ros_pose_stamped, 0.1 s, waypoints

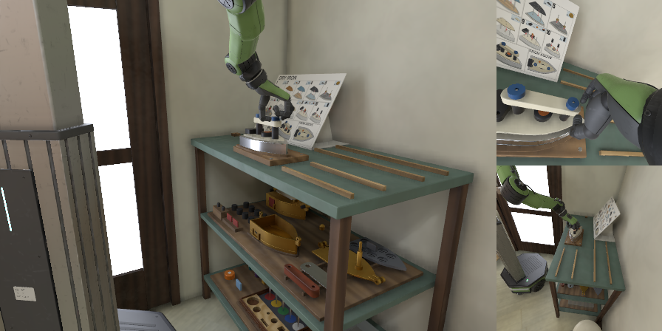R 312 -499 919, 17 -1 -99, 31 -95 6, 16, tips 17 25 107, 17 69 108, 6 43 74, -10 40 66. Base. Camera -693 -530 1050, 96 11 -26, 11 -99 -1
pose: {position: {x: 0.3123, y: -0.4987, z: 0.9192}, orientation: {x: 0.984, y: 0.157, z: 0.083, w: 0.019}}
gripper: {position: 0.0159}
thumb: {thumb_x: 0.0170, thumb_y: 0.0255, thumb_z: 0.1066}
index: {index_x: 0.0170, index_y: 0.0695, index_z: 0.1080}
middle: {middle_x: 0.0063, middle_y: 0.0432, middle_z: 0.0738}
ring: {ring_x: -0.0100, ring_y: 0.0403, ring_z: 0.0655}
base: {forward: 0.0000, left: 0.0000, turn_left: 0.000}

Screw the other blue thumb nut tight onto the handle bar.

pose: {position: {x: 0.3349, y: -0.5063, z: 0.9201}, orientation: {x: 0.984, y: 0.158, z: 0.082, w: 0.013}}
gripper: {position: 0.0147}
thumb: {thumb_x: 0.0168, thumb_y: 0.0255, thumb_z: 0.1066}
index: {index_x: 0.0172, index_y: 0.0685, index_z: 0.1073}
middle: {middle_x: 0.0063, middle_y: 0.0432, middle_z: 0.0733}
ring: {ring_x: -0.0100, ring_y: 0.0403, ring_z: 0.0648}
base: {forward: -0.0002, left: 0.0000, turn_left: -0.002}
